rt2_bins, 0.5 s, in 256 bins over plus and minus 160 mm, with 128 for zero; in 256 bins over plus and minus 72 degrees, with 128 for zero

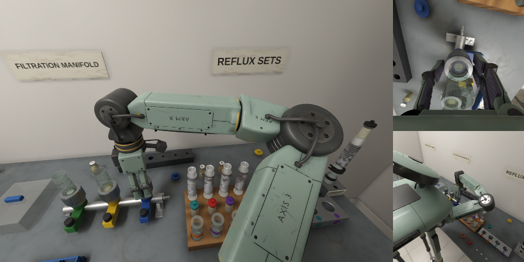R 545 130 972, 0 0 -100, -98 -22 0, 57. Base. Camera 244 -7 1353, 83 -7 -55, -8 -100 0

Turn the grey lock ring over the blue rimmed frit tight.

0 128 128 128 128 127 176 128 128 128 128
